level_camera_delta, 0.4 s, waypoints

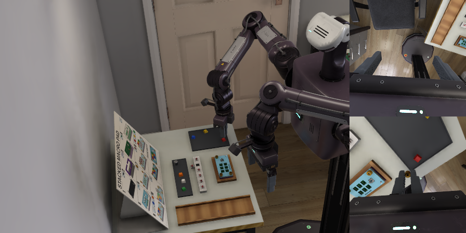R 79 1456 1578, 0 100 0, 44 0 90, 11. L 154 1090 992, 0 100 0, -33 0 94, 110. Base. Camera 1532, -6 65 76, 100 9 0

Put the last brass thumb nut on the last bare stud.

R499500442500418500497 L500500500500500500500
